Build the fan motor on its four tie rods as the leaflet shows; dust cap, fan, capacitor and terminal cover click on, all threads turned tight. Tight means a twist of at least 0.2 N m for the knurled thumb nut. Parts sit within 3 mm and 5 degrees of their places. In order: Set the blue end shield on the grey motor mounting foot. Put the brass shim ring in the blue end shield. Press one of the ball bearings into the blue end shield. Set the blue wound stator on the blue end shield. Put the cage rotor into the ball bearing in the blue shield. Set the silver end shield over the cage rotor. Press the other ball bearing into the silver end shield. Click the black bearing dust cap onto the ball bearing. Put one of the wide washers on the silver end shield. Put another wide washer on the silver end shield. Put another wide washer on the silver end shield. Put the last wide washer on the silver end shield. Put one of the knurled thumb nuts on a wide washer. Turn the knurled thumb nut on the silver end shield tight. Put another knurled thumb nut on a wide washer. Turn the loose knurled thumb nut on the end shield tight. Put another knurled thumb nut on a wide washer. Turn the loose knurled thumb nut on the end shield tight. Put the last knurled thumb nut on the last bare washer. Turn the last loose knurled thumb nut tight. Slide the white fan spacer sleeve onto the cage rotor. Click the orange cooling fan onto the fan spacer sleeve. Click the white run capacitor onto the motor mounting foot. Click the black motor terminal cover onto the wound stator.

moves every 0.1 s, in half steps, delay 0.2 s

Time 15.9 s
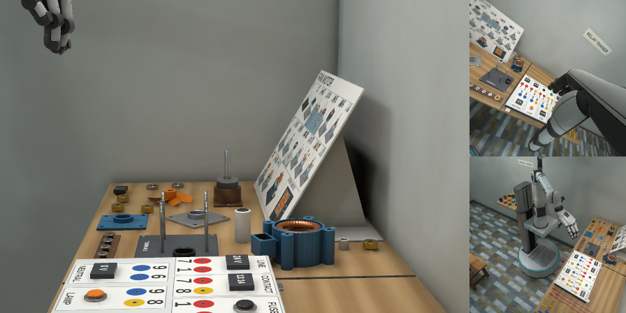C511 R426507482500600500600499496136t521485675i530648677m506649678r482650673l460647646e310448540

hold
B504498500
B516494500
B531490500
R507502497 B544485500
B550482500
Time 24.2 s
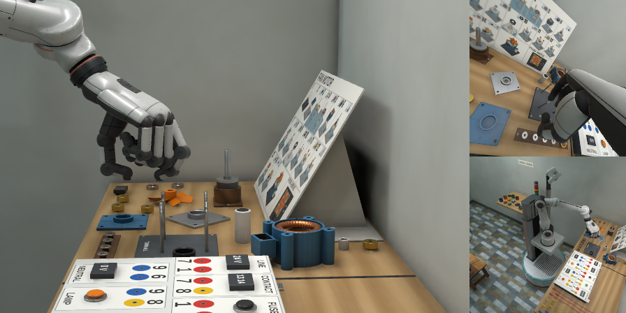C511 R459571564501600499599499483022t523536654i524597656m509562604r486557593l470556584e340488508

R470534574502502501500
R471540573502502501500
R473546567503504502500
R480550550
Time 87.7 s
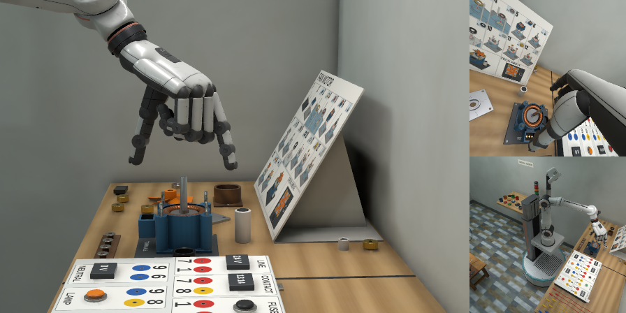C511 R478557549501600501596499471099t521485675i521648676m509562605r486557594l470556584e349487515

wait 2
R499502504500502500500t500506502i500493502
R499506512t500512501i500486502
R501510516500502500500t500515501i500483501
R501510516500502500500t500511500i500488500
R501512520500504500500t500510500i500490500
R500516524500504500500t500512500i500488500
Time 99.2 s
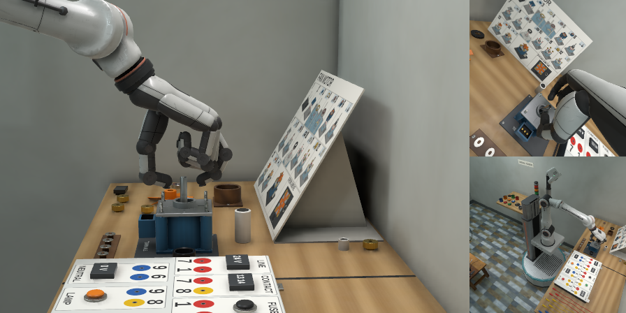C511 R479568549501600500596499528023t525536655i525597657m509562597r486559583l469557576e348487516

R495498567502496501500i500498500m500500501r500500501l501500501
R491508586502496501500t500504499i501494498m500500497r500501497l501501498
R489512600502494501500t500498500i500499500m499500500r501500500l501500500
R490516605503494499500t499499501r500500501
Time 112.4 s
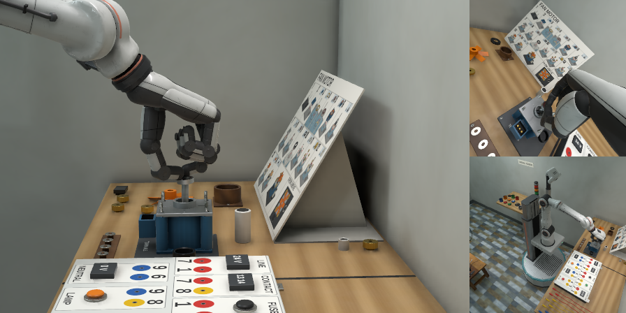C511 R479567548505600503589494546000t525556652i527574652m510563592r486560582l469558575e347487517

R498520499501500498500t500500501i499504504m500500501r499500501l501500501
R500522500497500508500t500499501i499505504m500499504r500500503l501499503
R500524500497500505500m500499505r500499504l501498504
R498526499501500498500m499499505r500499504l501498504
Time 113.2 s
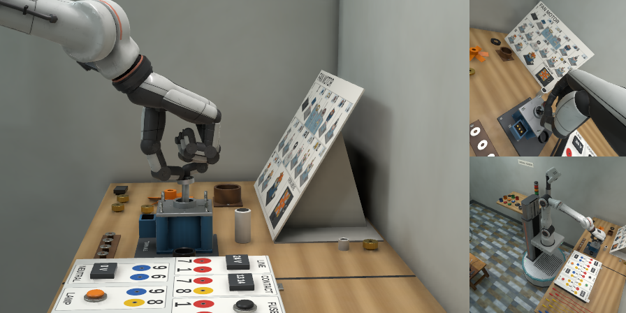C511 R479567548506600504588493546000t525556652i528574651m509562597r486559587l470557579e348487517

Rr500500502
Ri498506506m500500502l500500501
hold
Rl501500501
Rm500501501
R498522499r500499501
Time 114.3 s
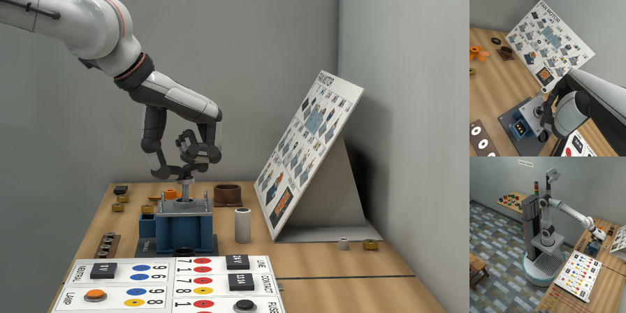C511 R479567548505600503589494546000t525555653i527575652m509562602r486557591l470556582e348487517

R499512497499500502500i498509506l500499501
R501516498495500511500t500497501i498509505
R500518500498500503500i498509506
R498520499502500494500
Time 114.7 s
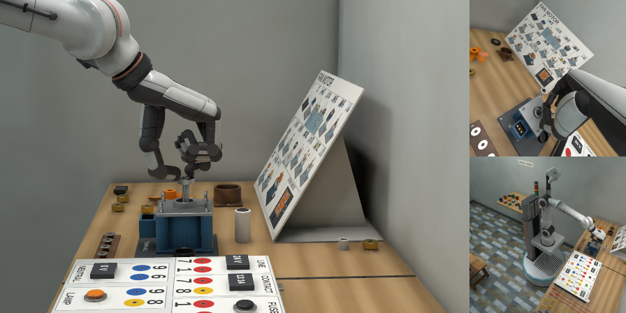C511 R479566548506600504588493546000t525551655i526580654m509562605r486557594l470556584e347487517

R498522499501500498500i498508506
R501524498497500508500t500502500i499501501m500500499r500500499l501500499
R501526498497500505500t500503500i500498500m500500496r500500497l501501497
R498526499500500500500t500504499i500497499r500500496l501501497
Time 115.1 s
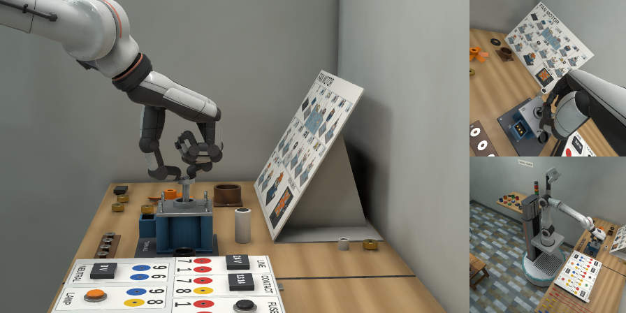C511 R479567548506600503588493546001t525550653i526583656m509562606r486557594l469555585e347487517

R497526498i500498500m500500496r500500496l500501497
R498528496499500502500t500503500i500498500m500500496r499501497l500501497
Ri500497500m500500496r499501497
Rt500504500l500500498
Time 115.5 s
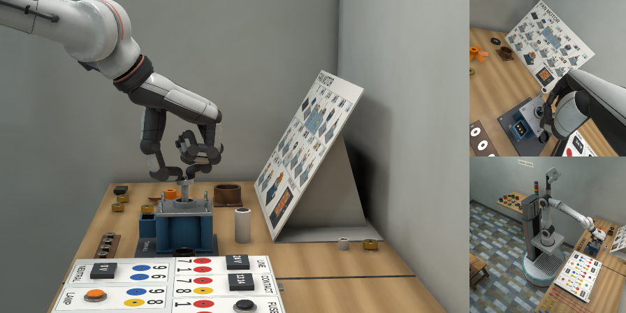C511 R479567548506600503589493546000t525553651i526581654m509562601r486557589l470556581e348487517

Ri501496500r500501498
Rt501505500i501495500m500500499
Rl501500499
Rt501506499m500501498r500501499
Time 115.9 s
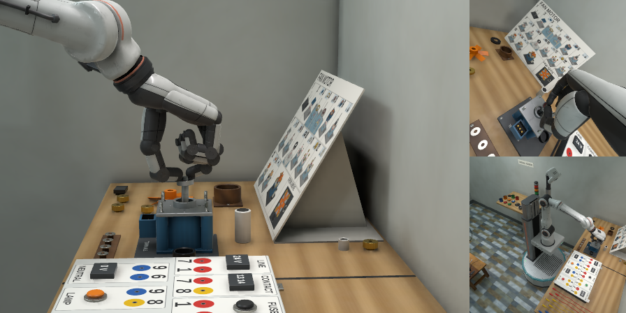C511 R479568548506600503589493546000t525553651i526581654m509562598r486558587l469557578e348487517

R498526499t501507499i501494499r500501498l501501499
R498534499498500503500
R498544499497500505500t501508499i501493498m500500498r500500498l500501498
R498550499t501509498i500492498r500500498
R498554499498498506500m500500498r500501498l500500498
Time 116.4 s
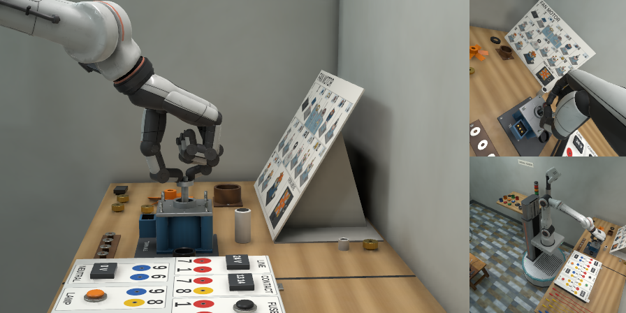C511 R479568548506600503589494546000t525553652i527581653m509563595r486559585l470558577e348487517

R498548499i501491498
Rt501511497
hold
Rt502512497i502490497
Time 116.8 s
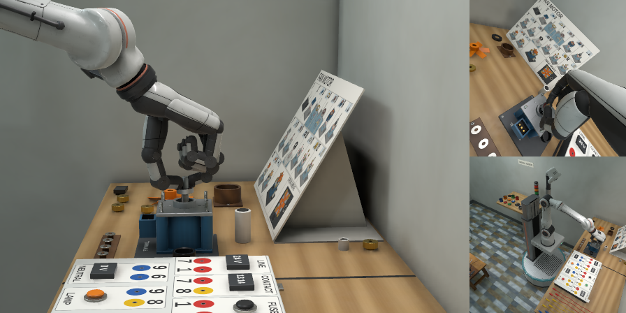C511 R479571548504600502589495546000t525553651i526581653m510563593r486560583l469558575e350487517

Ri502489497m500500499
hold
Rt501513496i501488496r499500499l501501499
R498538499
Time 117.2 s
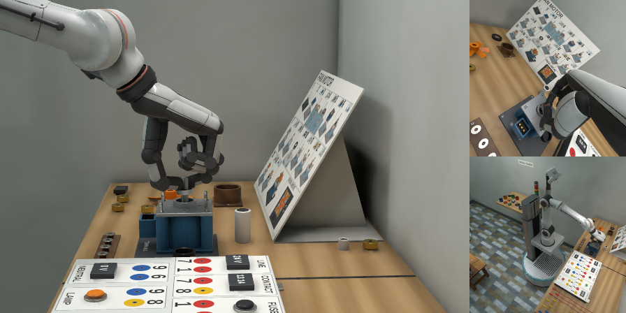C511 R479572548504600502589495546000t525553652i527580653m510563592r486560583l469558575e350487517

R498546499498500503500t502515495m500501499r500501498
R497552498i502487495m500501498l500500499
R498552499
Rt502516494i502486495
hold
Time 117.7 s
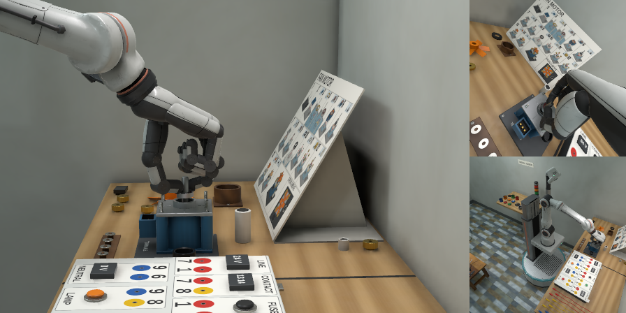C511 R479573548504600502589496546000t524553651i526581653m510563592r486561581l469559574e351486517

R497536498t503518494i503485495r499500499
Rt503518493i503485494m500500499
Ri503484494l500501499
Ri501485494r500501499
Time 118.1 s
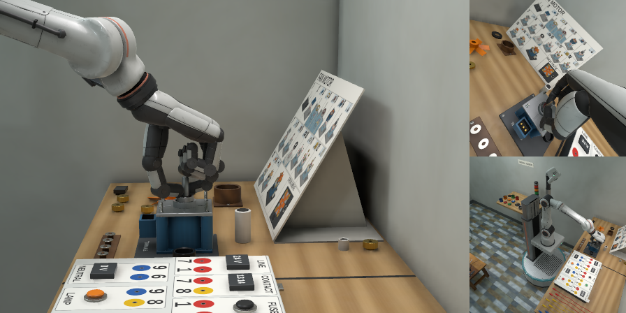C511 R480575548504600502589496546000t524553651i526580653m510564590r486561581l469559573e351486517

R497536501
R497544501t502517494
R499552497
R499552497
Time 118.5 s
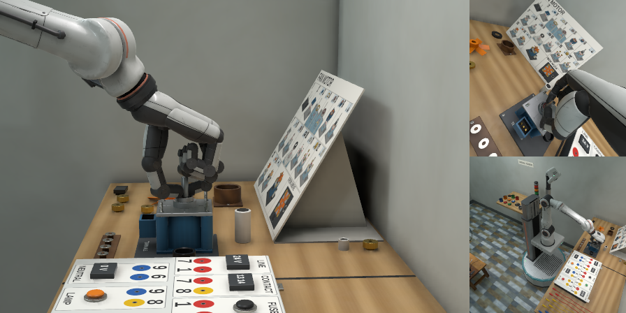C511 R479575548504600502589496546000t524553651i527580653m510564589r486561580l468560572e351486517

Rt503519493i503484494
hold
hold
hold
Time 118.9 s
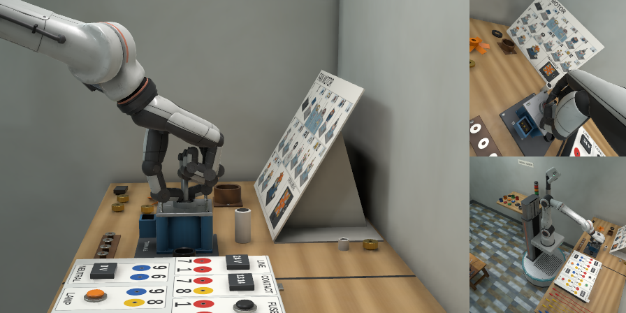C511 R480576548504600502589496546000t524552651i527580652m510564589r486561580l468560572e352486517

R497534501t502514495i501488495
R497526501t501505499i500495499
R497520501t500499500i499500500
R497512501
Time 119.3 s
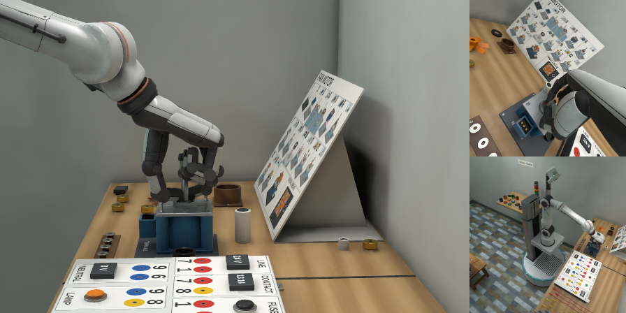C511 R480576548504600502589496546000t525553651i529580653m510564589r486561580l468560572e352486517

R497504501i500501501
R498494499499500502500
R498476499
R498456499t500498500i500502500
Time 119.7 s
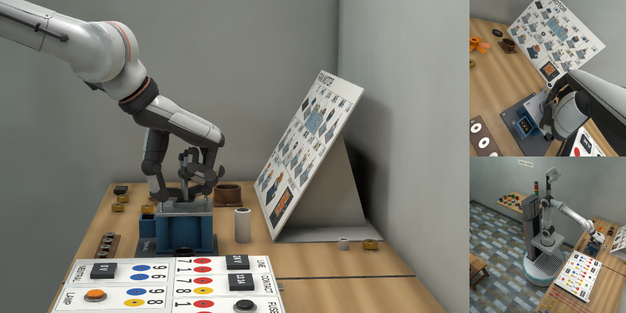C511 R479576548502600501589497546000t525551651i528581653m510564589r486561580l468560572e352487517

R499438502t500490503i499510501m500499505r500498503l501498503
R500434507t499482504i497518502m500498510r500496505l500498505
R504450529t498484505i496516503m499498510r500496506l501497508
R510470556t499491501m499500508r500499508l501499505
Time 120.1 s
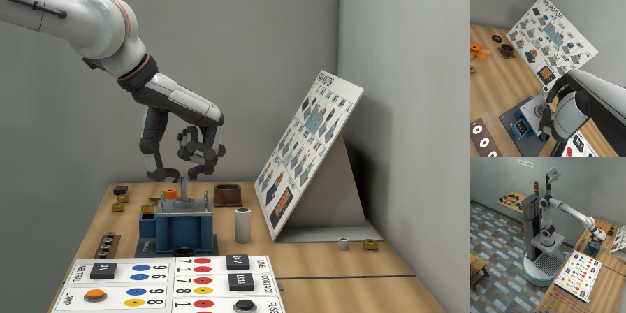C511 R479566549503600501589497546010t525544653i527589654m510563593r486560582l469558574e350487517

R513492582m499500506r500500506l501501504
R515506598t500499499i499501500r500501505l501500502
R516514603m500500502r500500503l500500502
R514518602r500500503l500499502
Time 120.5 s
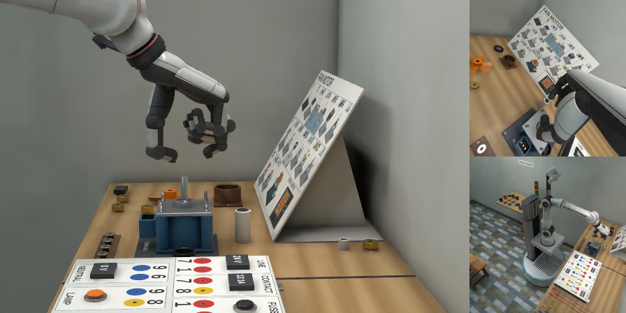C511 R481561560502600501589498546028t524532655i524601657m509562603r486557590l469557581e353486517

R514522602
R514524602502500501500m500500501l501499501
R517524602l501499501
R517526602
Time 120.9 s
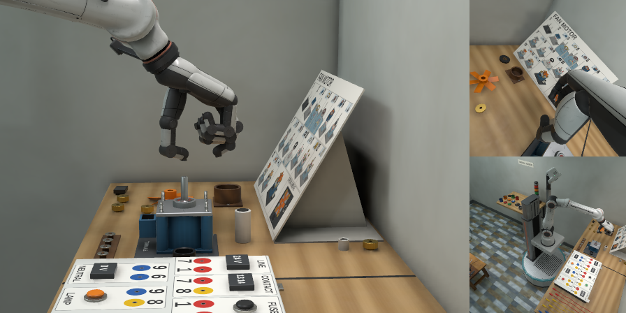C511 R485565585501600500589499546029t524531655i523602656m509562605r486557594l469556583e363487521

R515528601
R514528600
R514530600
R514530600
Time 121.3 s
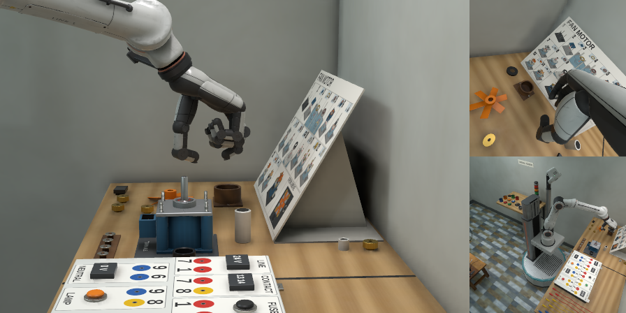C511 R488570604500600500589500546029t523531655i523602656m509562606r486557594l470555584e375489530

R514530600
R515530601
R515534601
R514534595
